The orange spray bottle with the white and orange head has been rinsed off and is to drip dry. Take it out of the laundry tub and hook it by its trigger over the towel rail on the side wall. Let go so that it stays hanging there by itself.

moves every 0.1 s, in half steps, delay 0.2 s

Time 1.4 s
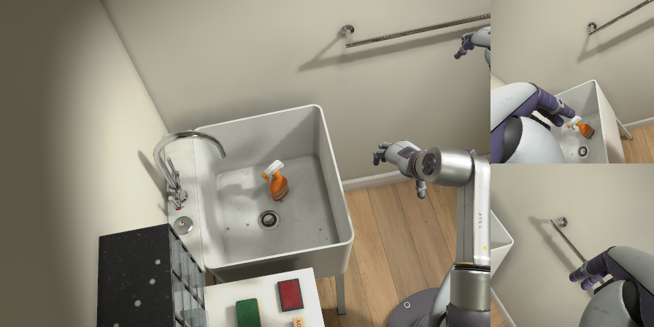C558 R603782478499600500452500588106t516488636i528615637m505616638r482616634 L545787406500600501548501412105t517512636i528385637m506384638r482384634

hold
R486506502t500506501i499494501m500494500r501494500
R464516504500500502500t500511501i499489501m500488500r501488500
R438530506498498502500t500511501i499487500m500488500r501488500
R418540509499498504500t500512500i499489500m500488500r501489500
R406544509499498504500t500501500i500501500m500499500r500495500
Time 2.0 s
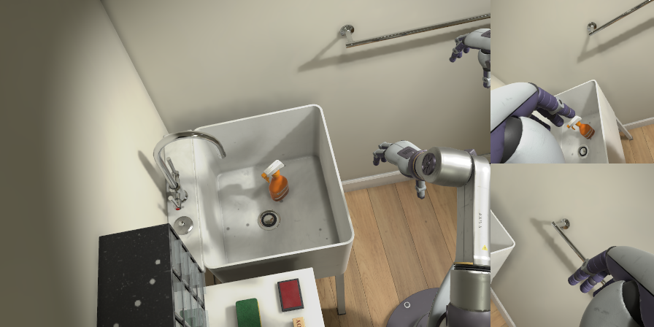C558 R593786480498600499451500587088t517499637i527603638m505604638r483604634 L545787406500600501548501413105t517512636i528385637m506384638r482384634

R402546510499498504500t500509501i500497501m500497500r500495500
R402546510499498506500t500502500i500498500m500497500r500498500
R406546509499498506500i500498500m500495500r500497500
R404548510499498506500t500500499i500499499m500496500
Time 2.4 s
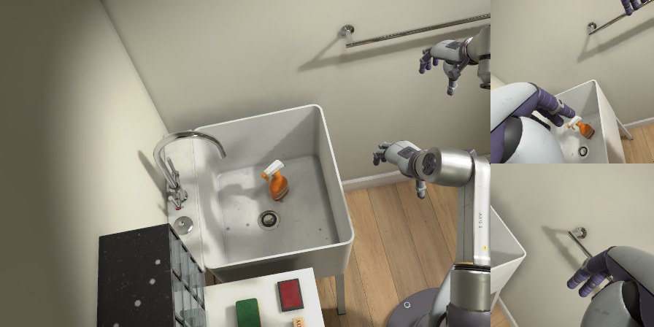C558 R575795481496600498450500587078t517505638i527600639m506601638r484599634 L545787406500600501548501413105t517512636i528385637m506384638r482384634

R404548510499496506500t500501500i500498500
R406548509499496506500t500501500
R406548509499498506500t500507500i500497500m500497500
R407550511499498506500t500516499i500493500m500495499
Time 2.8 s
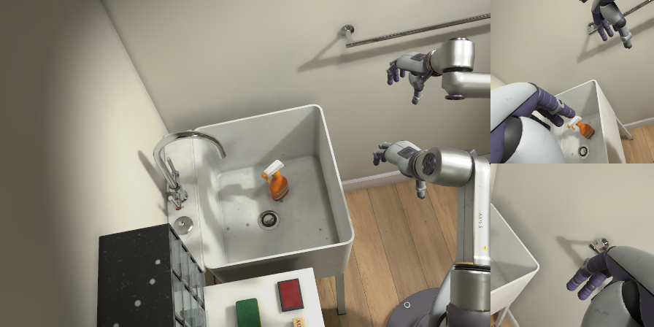C558 R554805483492600496448499586075t517506637i527598638m505597638r484597634 L545787406500600501548501413105t517512636i528385637m506384638r482384634

R407550511499498506500t500501500i500501500m500499500
R408550509497498509500t500494500i500501500m500502500
R408552509497498509500
R409554511499496506500
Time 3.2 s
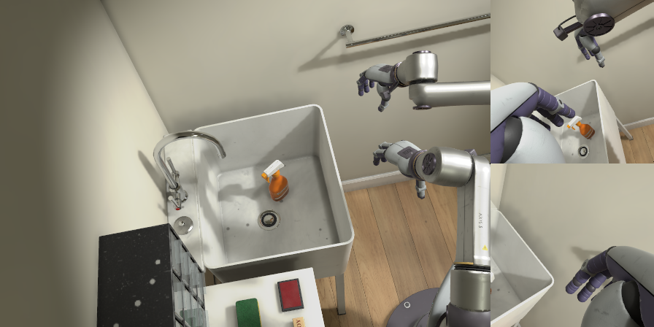C558 R533816486488599495447498585068t517511637i527596639m506595638r484597634 L545787406500600501548501413105t517512636i528385637m506384638r482384634

R408554509499496506500
R410556509497498509500
R410556509497498509500
R413556510499496506500
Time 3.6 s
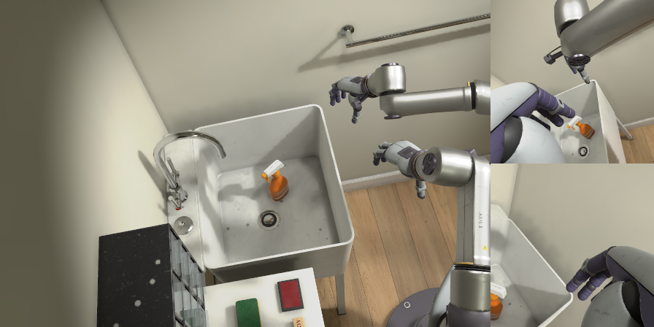C558 R513828488484598492445497584073t517506637i527596638m506596638r484597634 L545787406500600501548501413105t517512636i528385637m505384638r482384634

R413558510499496506500
R413562510497496509500
R414564510497496509500
R416564510497498509500
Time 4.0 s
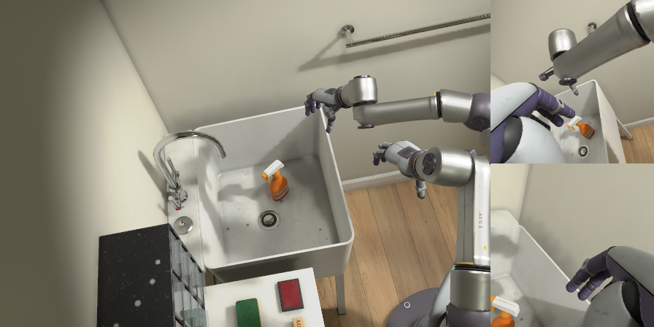C558 R493841490480597490443496582074t517506637i527596638m506596638r484597634 L545787406500600501548501413105t517512636i528385637m506384638r482384634

R418568509495498509500
R420570509496496511500
R422572509498494511500
R427576510498496511500
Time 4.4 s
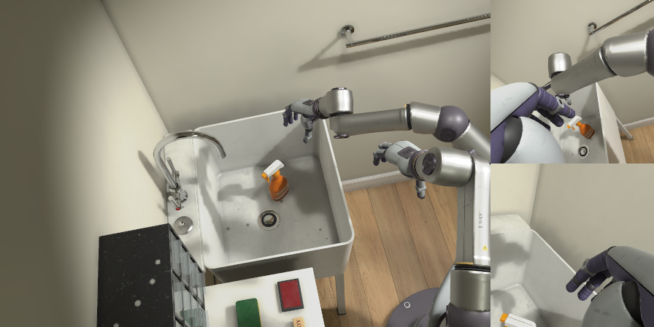C558 R473857492473595486440495580074t517506637i527596638m506596638r484597634 L545787406500600501548501413105t517512636i528385637m505384638r482384634

R431580509496496511500
R437586508494494511500
R444592507494494511500
R457588507496496511500
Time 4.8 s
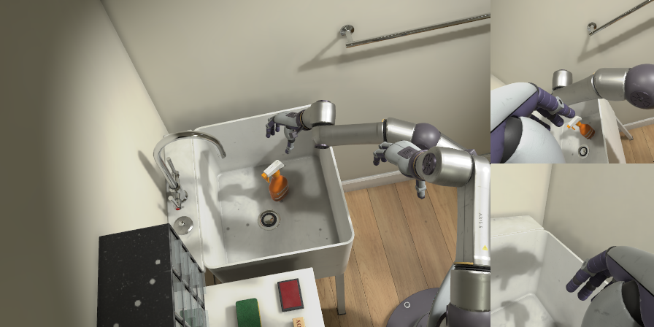C558 R459875493467593481437494578074t517506637i527596638m506596638r484597634 L545787406500600501548501413105t517512636i528385637m505384638r482384634

R468580505495496509500
R483564505497498507500
R490550502
R496526501
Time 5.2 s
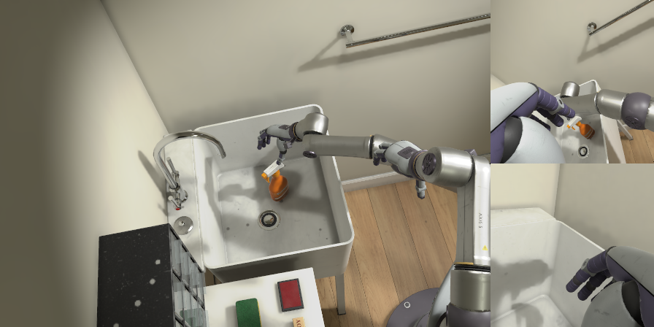C558 R453890494463590477436493576074t517506637i527596638m505596638r484597634 L545787406500600501548501413105t517512636i528385637m505384638r482384634

hold
hold
hold
R500502500i500501500m500499500
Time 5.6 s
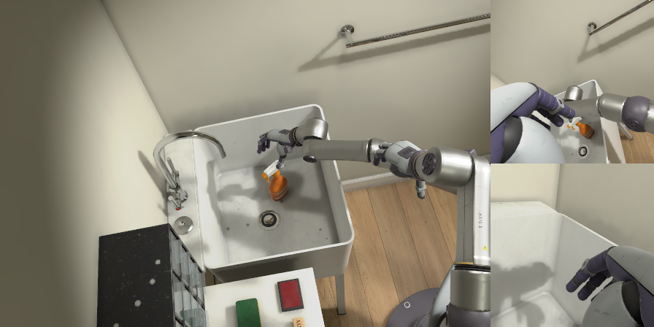C558 R452894494462590478436492576074t517506637i527596638m506596638r484597634 L545787406500600501548501413105t517512636i528385637m506384638r482384634

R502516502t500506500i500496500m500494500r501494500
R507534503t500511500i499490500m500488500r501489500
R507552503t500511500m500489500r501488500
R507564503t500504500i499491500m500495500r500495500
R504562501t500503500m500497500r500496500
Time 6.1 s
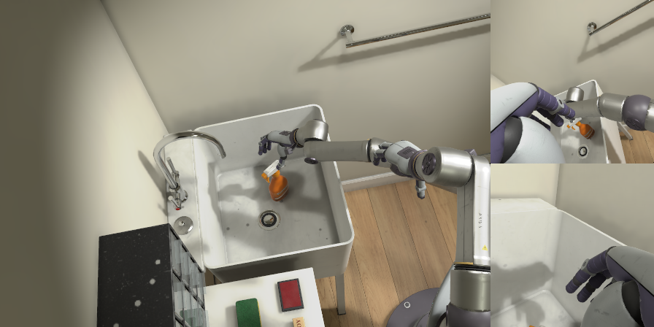C558 R453899495463590478436492576060t517513637i526590638m505588638r485590634 L545787406500600501548501413105t517512636i528385637m505384638r482384634

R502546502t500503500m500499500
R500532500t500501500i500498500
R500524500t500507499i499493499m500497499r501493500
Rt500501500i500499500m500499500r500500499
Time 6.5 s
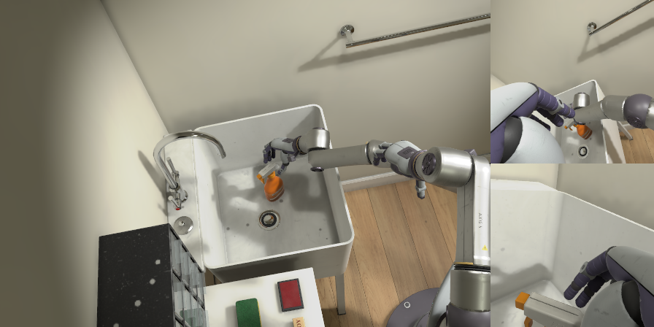C558 R454911495463590478436492576050t517518637i525584639m506584638r485584634 L545787406500600501548501413105t517512636i528385637m505384638r482384634

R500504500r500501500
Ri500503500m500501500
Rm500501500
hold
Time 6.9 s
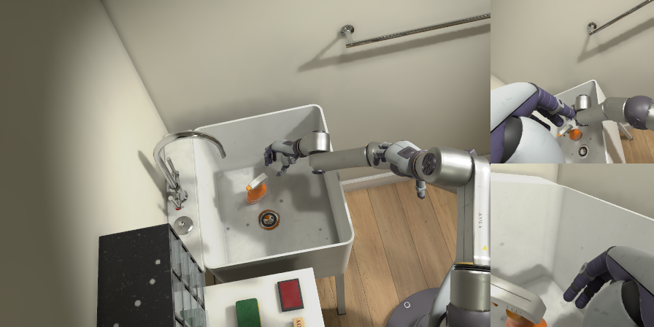C558 R454913495463590478436492576047t517520637i525583638m505583638r485584634 L545787406500600501548501413105t517512636i528385637m505384638r482384634

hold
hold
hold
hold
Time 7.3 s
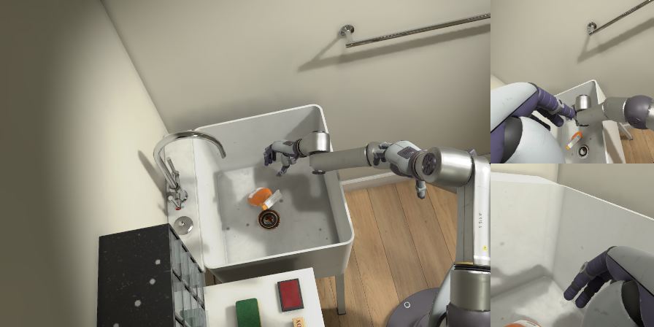C558 R454913495463590478436492576047t517519637i525583638m505584638r485584634 L545787406500600501548501413105t517512636i528385637m506384638r482384634

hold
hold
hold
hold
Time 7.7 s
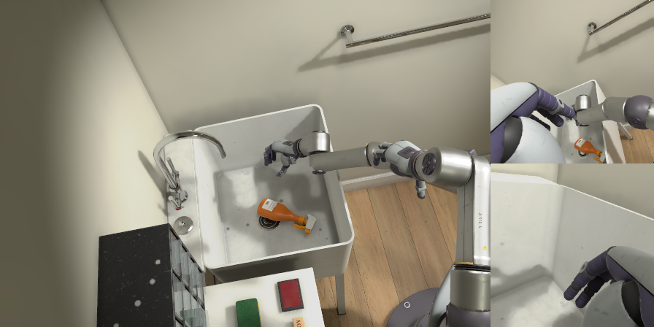C558 R454913495463590478436492576047t517519637i525583638m506584638r485584634 L545787406500600501548501413105t517512636i528385637m506384638r482384634

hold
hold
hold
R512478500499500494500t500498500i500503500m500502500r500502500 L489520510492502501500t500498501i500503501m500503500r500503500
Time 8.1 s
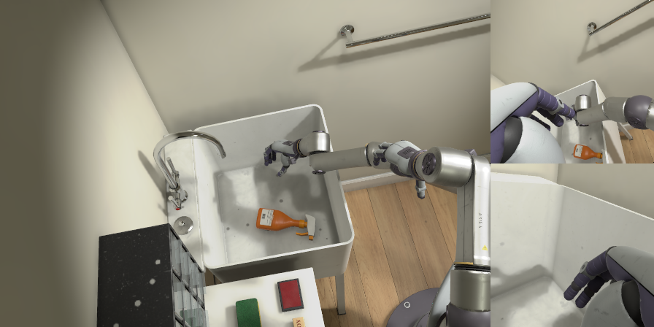C558 R454913495463590478436492576047t517519637i525583638m506584638r485584634 L545787406500600501548501413105t517512636i528385637m505384638r482384634

R524454500498498490500t500493500i501507500m500507500r499507500 L477544520484506503500t500492501i499508501m500508500r501508500
R535428500498496488500 L464566530478510504500t500489501i499512501m500512500r501512500
R542416497498494486500 L457578533474512502500t500487500i499511500m500512500r501512500
R546406498500492486500 L453584536474512500500t500489500i499510499m500512500r501512500
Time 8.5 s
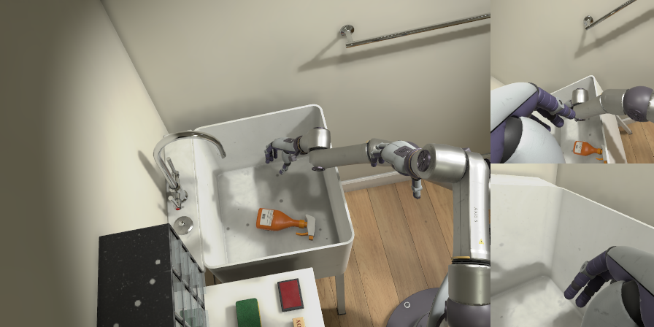C558 R458906495467591477435496576055t516516637i526587638m505588638r485588634 L542793408499600493546494411100t517507637i528391639m505389638r483389634

R546406495502492486500 L451586534476514500500t500489500i499510500m500512500r501512500
R543404493502490488500 L450586530479516497500t500487500i499511500m500512500r501512500
R541404491502490489500 L450586528481516495500t500487500i499512500m500512500r501512500
R541406489503488491500 L450586528485516494500i499510500m500505500r500505500
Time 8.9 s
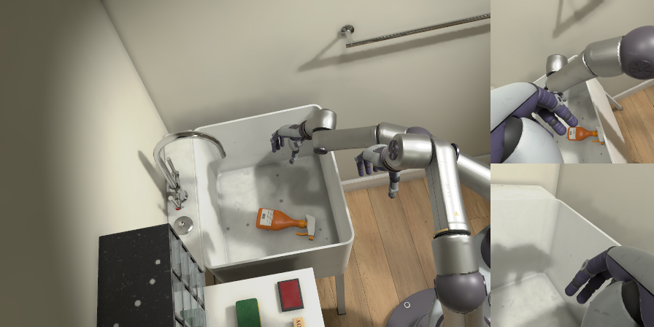C558 R467886494477594476431502573061t516513637i526590638m506591638r485591634 L531812415497597474536477410072t517493637i527404638m506405638r484405634

R540404485505488493500 L452586528487518494500t500498500i500504500m500505500r500505500
R540406483505488493500 L452584528491518493500t500502500m500501500
R540404481505488493500 L450586528492518491500t500496499i500504499m500504499
R539406477505486495500 L450586528496518490500t500499500i500501500m500501500
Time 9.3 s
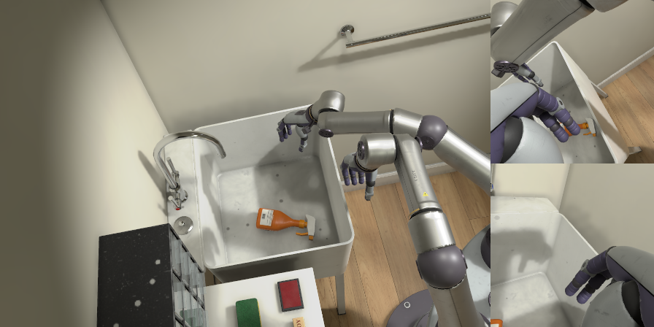C558 R477866492484596477426503567061t516513637i526590638m505591638r485591634 L520830421498593463523465409052t517483637i526415638m506413638r485413634

R538406473506486497500 L452586528501518492500t500496500i500503500m500502500
R538410470506486497500 L454584528503518493500t500501500i500499500m500500501
R537408468508486497500 L452584530505516493500
R536410462508484499500 L453582532507516495500m500499500
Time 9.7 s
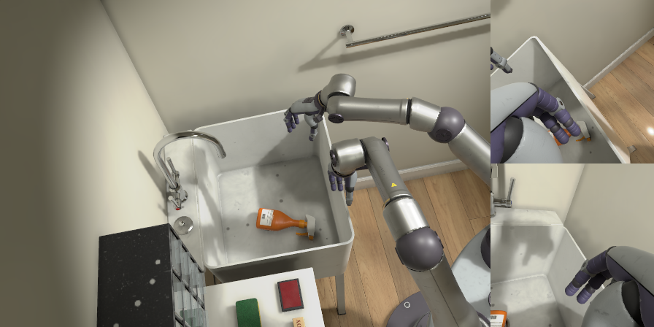C558 R485845486489597480419503559061t516513637i526590638m506591638r485591634 L510849427499592461508461408048t517481637i525417638m505416638r485415634

R536412458508484499500 L451584532511516494500
R535414452506484499500 L453584532513516496500
R532418448506482501500 L453580532514514500500
R531420442509480503500 L455580534514514502500
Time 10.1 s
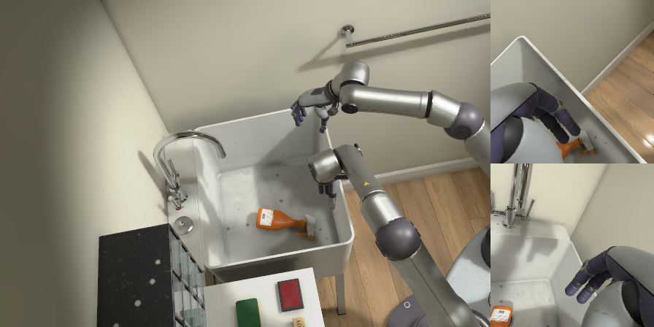C558 R493826478492599485413500549061t516513637i526590638m506591638r485591634 L499867434499594467495467406050t517482637i525416638m505415638r485415634

R530424436509480503500 L453582534516514501500
R527426433507480503500 L453582534519512503500
R527430429507480503500 L455582534519512505500
R526434421507478505500 L455584536520512509500
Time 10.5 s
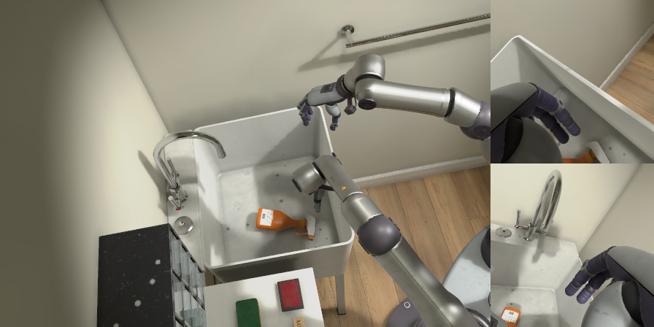C558 R500809465491599490407495536061t516513637i526590638m506591638r485591634 L489885442495597478485477404050t517482637i525416638m505415638r485415634

R523438417507476505500 L457584533518510511500
R521444416505476505500 L458584531518508511500
R520450412505476505500 L460586531518508511500
R520454410505476507500 L464590528516508514500
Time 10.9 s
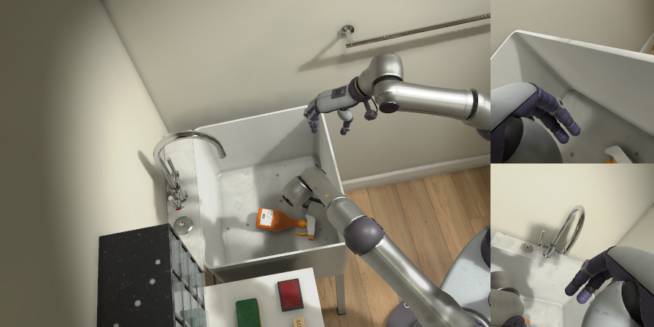C558 R505794448489599494402490520061t516513637i526590638m505591638r485591634 L479904450487599491478489403050t517482637i525416638m506415638r485415634

R519456408505476507500 L470592525515508516500
R519462406503474506500 L475594522513508518500
R519466406503476506500 L481594517509506517500
R519474416503478506500 L486588512507506515500
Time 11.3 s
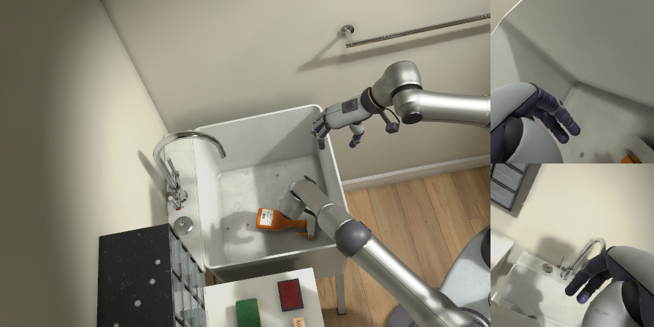C558 R509784428485599496401485501061t516513637i526590638m505591638r485591634 L470923457477597504472497404050t517482637i525416638m506415638r485415634

R516480426503480506500 L491576510506506513500
R511486445501486504500 L497558505504504510500
R508490460498490502500 L500540502501502508500
R505494479 L500522502
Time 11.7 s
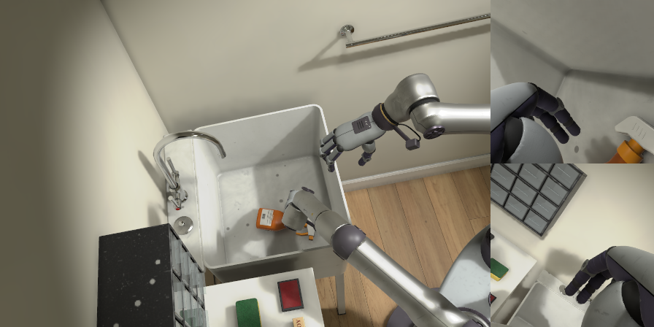C558 R513779411481598496403481485061t516513637i526590638m506591638r485591634 L467941459467594509469498405050t517482637i525416638m506415638r485415634

R503498493500498500500
hold
hold
L499522496502502498500
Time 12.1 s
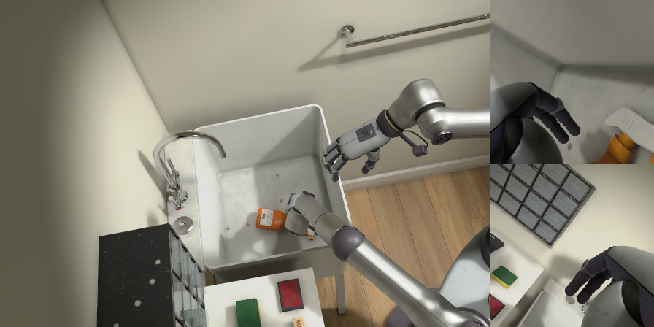C558 R514778407480598495404480481061t516513637i526590638m505591638r485591634 L467945460465593509468498405050t517482637i525416638m505415638r485415634

L497544492
L497556492
L497550496
L498540498
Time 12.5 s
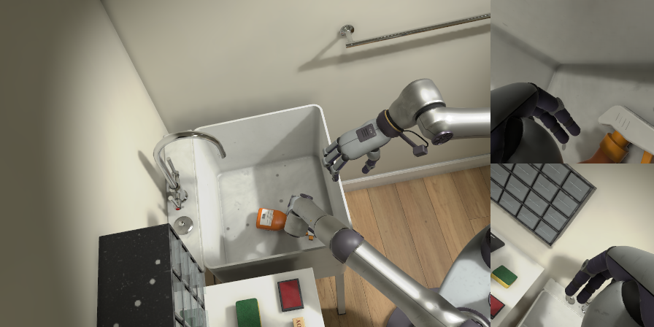C558 R514778407481598495404480482061t516513637i526590638m506591638r485591634 L466953458466593510467498405050t517482637i525416638m506415638r485415634

L500528500
L500514500
hold
hold
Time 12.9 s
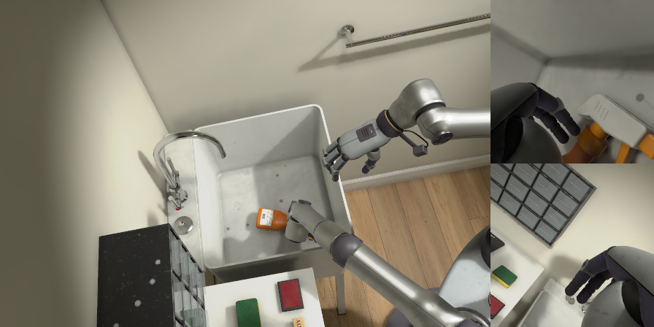C558 R514778407481598495404480482061t516513637i526590638m506591638r485591634 L466959458466593510467498405050t517482637i525416638m506415638r485415634

hold
L500502500t500495500i500505500m500505500r500505500
L498504500
L498504498m500505500r500505500
Lt500496500i500504500m500505500r500505500
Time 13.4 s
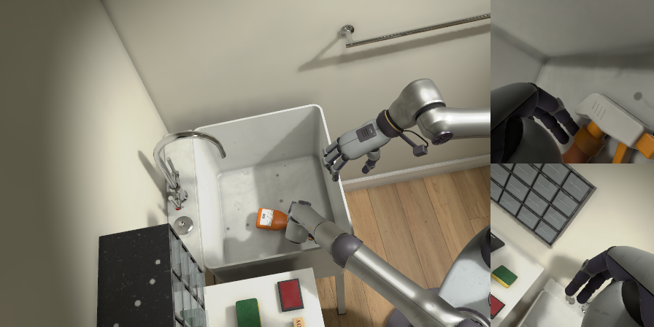C558 R514778407481598495404480482061t516513637i526590638m505591638r485591634 L466960458466593510467498405044t517479637i525419638m505418638r485418634

Li500504500m500505500r500505500
Lt500497500i500504500m500505500r500505500
Lt500497500i500504500m500505500r500505500
Lt500496500i500504500m500505500r500501500
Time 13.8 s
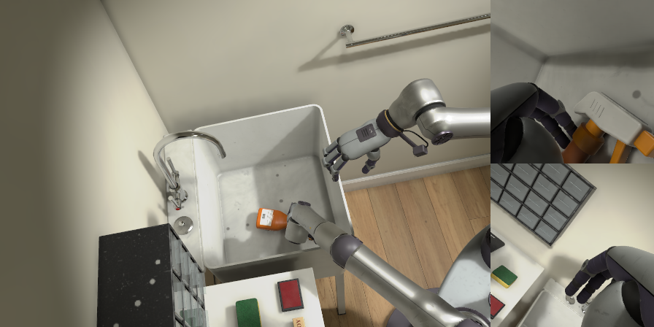C558 R514778407481598495404480482061t516513637i526590638m505591638r485591634 L466960458466593510467498405034t517475637i525424638m506425638r486424634

Li500504500m500505500
L500500500t499496500i500504500m500505500
Lt499496500i500504500m500505500
Lt500501500i500504500m500500499
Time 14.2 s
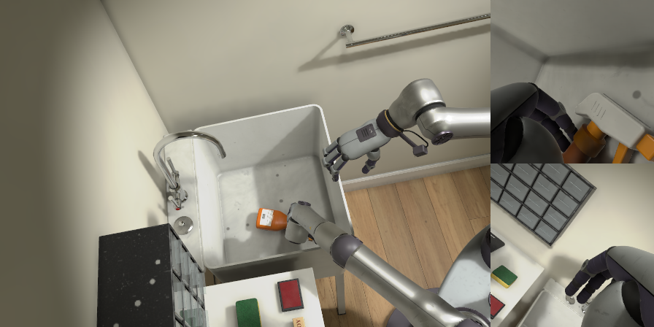C558 R514778407481598495404480482061t516513637i526590638m505591638r485591634 L466960458466593510467498405026t517472637i524429638m506430638r486425634

Lt500495499i500502499m500502499r500501500
L500492500t501484496i499507498m500505498r500503499
L500480500t502473492i499512496m500508497r500504499
L502464500500500498500t503471490i499515495m500510496r500505499
L504452497501500494500i499516495m500511496
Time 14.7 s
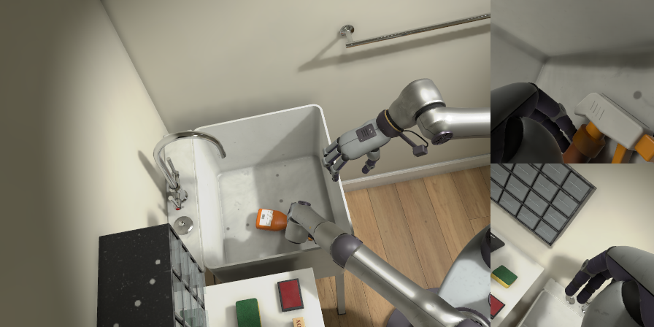C558 R514778407481598495404480482061t516513637i526590638m506591638r485591634 L466958458466593510467499405023t517470636i524430638m506430638r486427633

R500500500 L503434493500498490500t502473491i499517494m500512495
L505428491500498486500
L506424489499498484500t502474491r500502500
L508428487499498482500
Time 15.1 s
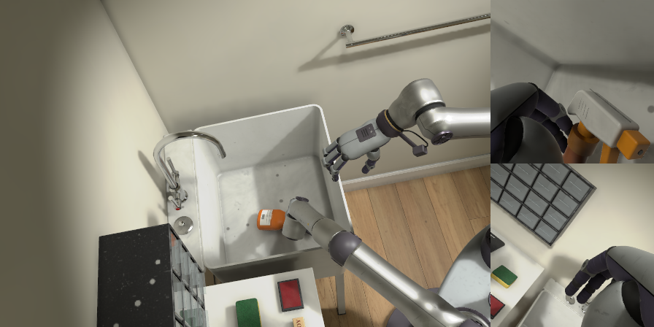C558 R514778407481598495404480482061t516513637i526590638m506591638r485591634 L468944456474596510468502405021t516468636i524431638m506431638r487430633

R500500500 L508436487499498484500
L506446487500498486500i499515495r500502500
L504458489500498490500
L505468491501498492500
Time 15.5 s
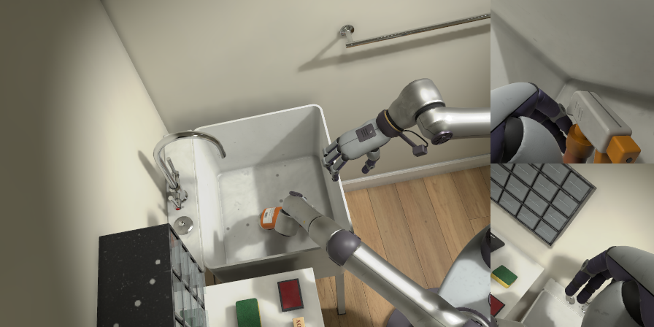C558 R514778407481598495404480482061t516513637i526590638m506591638r485591634 L470933454485598510470505405021t516469636i524431638m505431638r487432633

L503482495r500502499
hold
hold
L498496500
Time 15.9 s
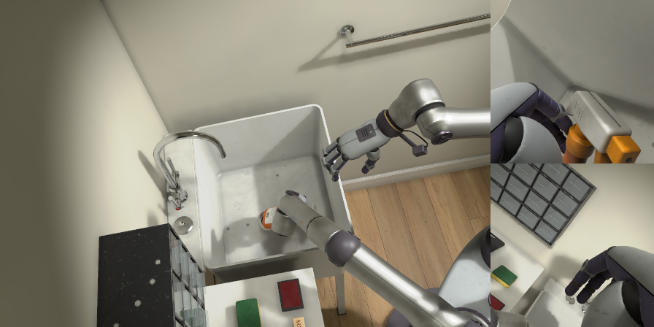C558 R514778407481598495404480482061t516513637i526590638m505591638r485591634 L471929452490599510471506405021t516469636i524431638m506431638r487435632

hold
L498496500
L496496503
L498496502501500504500
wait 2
